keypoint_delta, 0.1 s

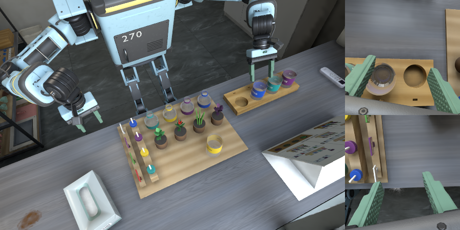R -341 607 411, 1 100 0, -82 1 -57, 56. L 340 653 653, 11 86 -50, -97 -1 -23, 74. Base. Camera 841, -6 81 58, 100 7 0

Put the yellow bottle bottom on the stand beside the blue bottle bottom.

R500500499 L466494458501500501501500502 B500500500
